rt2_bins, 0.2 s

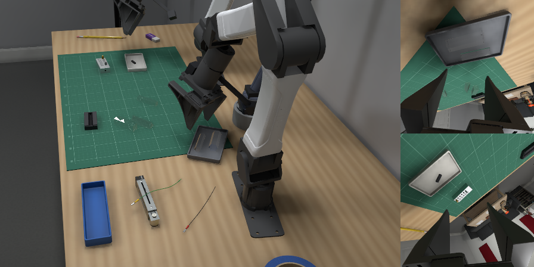R 316 -339 118, 55 27 -79, 13 90 41, 75. L 154 73 58, 38 -13 -92, 67 72 17, 75. Camera 314 953 660, -15 -80 -58, -99 14 6

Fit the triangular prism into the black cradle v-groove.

0 128 128 128 128 128 128 0 138 121 129 142 134 103 0
